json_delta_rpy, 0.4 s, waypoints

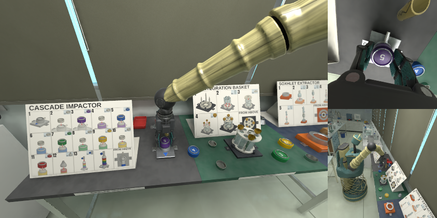R 527 61 59, 0 1 -100, 23 -97 0, 53. Base. Camera 140 12 472, 85 12 -51, 14 -99 0

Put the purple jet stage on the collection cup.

{"arm": {"position": {"x": 0.1, "y": -0.2, "z": -5.1}, "rotation": {"roll": 0.0, "pitch": -0.1, "yaw": 0.0}, "grip": 0.66}}
